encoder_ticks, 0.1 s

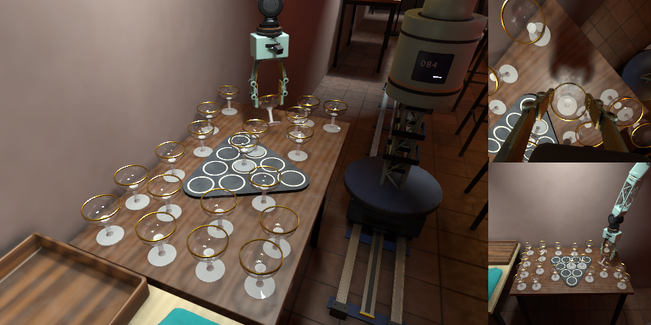R joints 52 54 111 14 15 77, 483 -553 113, 5 4 -100, -61 79 1, 87. Torso joints 244. Base. Camera 1615 -165 647, -75 -33 -57, -40 92 0
2643,2666,3311,2203,2224,2921,87,244,0,0,2048

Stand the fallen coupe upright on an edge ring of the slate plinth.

2613,2665,3310,1959,2224,3187,77,244,0,0,2048
